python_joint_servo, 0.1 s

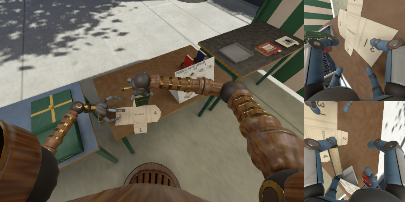R joints 18 65 -95 109 33 -83 118, 649 142 262, 50 18 -85, 80 -46 38, 131, tips 0 -82 179, 68 0 179, 0 68 179, -81 5 179. L joints 104 40 -109 96 89 -60 -30, 569 316 86, 38 -70 -60, -83 4 -56, 131, tips 0 76 179, 75 0 179, 0 -75 179, -75 0 179. Torso joints 557. Base. Camera 107 10 948, 55 5 -84, 9 -100 0
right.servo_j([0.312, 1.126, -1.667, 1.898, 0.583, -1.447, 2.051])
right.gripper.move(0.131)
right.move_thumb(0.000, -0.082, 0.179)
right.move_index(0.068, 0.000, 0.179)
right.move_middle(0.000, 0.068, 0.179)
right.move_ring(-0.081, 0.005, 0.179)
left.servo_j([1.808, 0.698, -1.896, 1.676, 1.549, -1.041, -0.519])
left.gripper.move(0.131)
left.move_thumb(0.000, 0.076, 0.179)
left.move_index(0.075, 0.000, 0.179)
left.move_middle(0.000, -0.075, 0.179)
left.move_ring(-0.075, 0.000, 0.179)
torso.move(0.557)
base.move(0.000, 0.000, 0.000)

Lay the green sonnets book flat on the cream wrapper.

right.servo_j([0.305, 1.083, -1.711, 1.968, 0.508, -1.525, 2.156])
right.gripper.move(0.116)
right.move_thumb(0.000, -0.074, 0.179)
right.move_index(0.067, 0.000, 0.179)
right.move_middle(0.000, 0.067, 0.179)
right.move_ring(-0.067, -0.005, 0.179)
left.servo_j([1.840, 0.713, -1.966, 1.685, 1.616, -0.973, -0.566])
left.move_thumb(0.000, 0.075, 0.179)
left.move_index(0.076, 0.000, 0.179)
left.move_middle(0.000, -0.076, 0.179)
left.move_ring(-0.076, 0.000, 0.179)
